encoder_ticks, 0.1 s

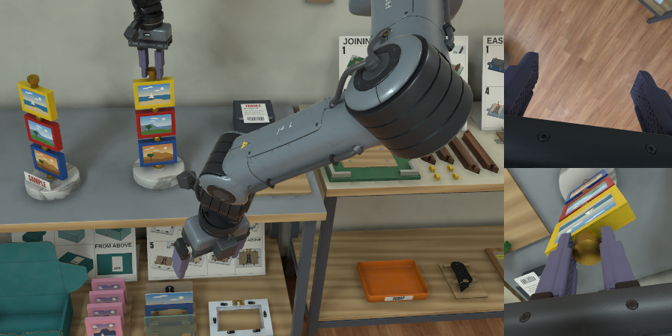R joints 91 24 -123 81 -58 6 -120, 530 -181 313, 0 0 -100, 100 -1 0, 27. L joints -21 82 -27 116 -31 -14 -131, 287 374 243, 22 -27 -94, -78 -62 0, 94. Torso joints 714. Base. Camera 140 1102 953, 8 -82 -57, -99 -13 4
3086,2316,647,2975,1388,2112,682,27,1811,2985,1741,3372,1699,1891,561,94,714,0,0,2048

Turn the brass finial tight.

3051,2333,711,2963,1342,2080,944,0,1811,2985,1741,3372,1699,1891,561,94,714,0,0,2048
